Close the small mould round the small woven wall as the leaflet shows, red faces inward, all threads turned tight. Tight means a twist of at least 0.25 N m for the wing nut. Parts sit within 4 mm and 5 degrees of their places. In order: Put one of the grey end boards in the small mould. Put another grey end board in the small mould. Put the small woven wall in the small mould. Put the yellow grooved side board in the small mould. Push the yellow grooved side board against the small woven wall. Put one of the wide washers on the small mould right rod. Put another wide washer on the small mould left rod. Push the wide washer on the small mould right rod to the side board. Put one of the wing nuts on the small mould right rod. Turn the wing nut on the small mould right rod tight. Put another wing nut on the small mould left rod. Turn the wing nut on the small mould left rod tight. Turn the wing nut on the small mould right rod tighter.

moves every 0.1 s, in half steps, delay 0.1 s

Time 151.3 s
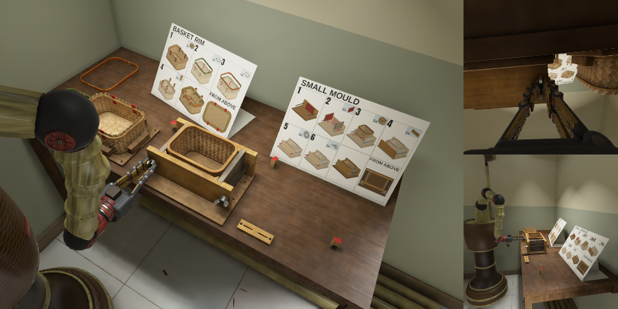C548 R445703412549500587414488549018e431601355

R497498500542500573500
R497498502542500573500
R497498502542500573500
R497498502542500573500
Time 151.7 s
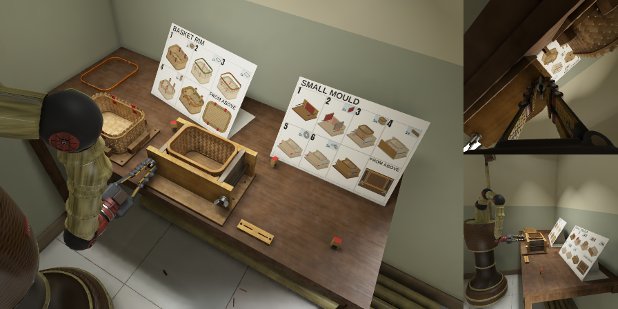C548 R446703412549500587436432536018e432601355

R496498501542500573500
R496496501544500575500
R497496502544500575500
R498498501540500570500
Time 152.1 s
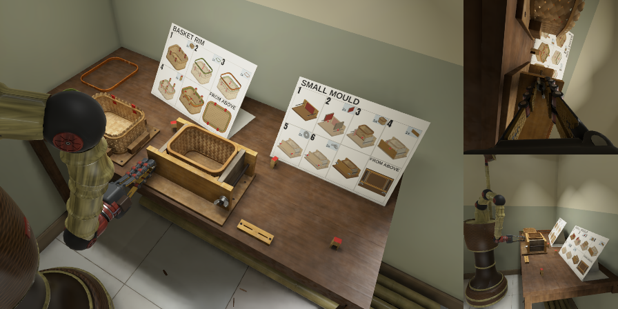C548 R445703412549500587483402510018e433602355

R498498501526500545500
hold
hold
hold
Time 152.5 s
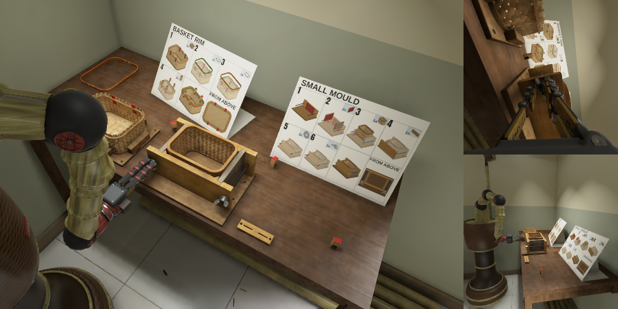C548 R445703412549500587515401492018e434602355

R498498501502500503515
hold
hold
hold
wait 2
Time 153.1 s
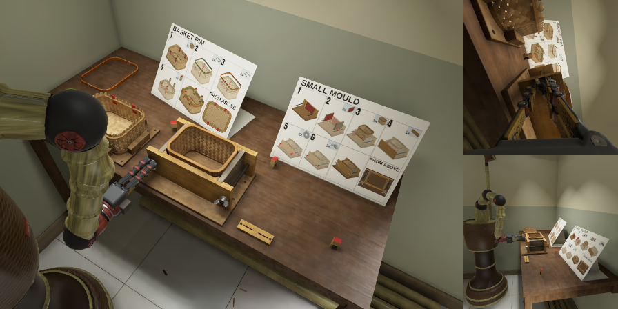C548 R445703412549500587516402491021e434602356

Re514508502
hold
hold
hold
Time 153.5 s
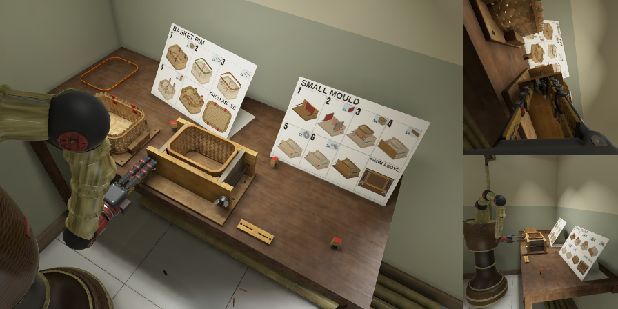C548 R445703412549500587517402491033e435602356

hold
R486496478
R479496458498500497500
R487498450490500480500
